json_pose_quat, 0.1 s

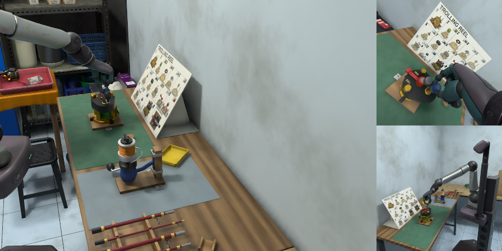R 379 394 176, 0 0 -100, 88 48 0, 3, tips 4 34 125, 26 59 126, 6 45 69, -10 42 62, -21 40 56. Base. Camera 639 -1053 794, 5 88 -48, 100 -5 3
{"arm": {"position": [0.379, 0.394, 0.176], "rotation": [0.001, 0.510, 0.860, 0.001], "gripper": 0.003, "thumb": [0.004, 0.034, 0.125], "index": [0.026, 0.059, 0.126], "middle": [0.006, 0.045, 0.069], "ring": [-0.010, 0.042, 0.062], "little": [-0.021, 0.040, 0.056]}, "base": [0.000, 0.000, 0.000]}

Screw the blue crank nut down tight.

{"arm": {"rotation": [0.001, 0.510, 0.860, 0.000], "gripper": 0.000, "thumb": [0.016, 0.042, 0.122], "index": [0.020, 0.049, 0.122]}}
